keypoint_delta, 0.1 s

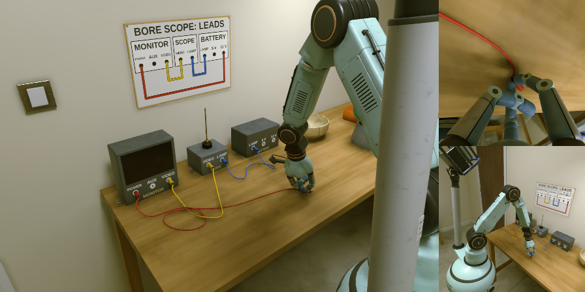R 266 612 855, 23 97 12, 87 -26 42, 14, tips 0 28 102, 11 6 146, -4 0 141. Base. Camera 629, -1 45 89, 100 3 0

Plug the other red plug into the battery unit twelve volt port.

R500500500505499502495502498t500500500i488494494m511497494 B500500500
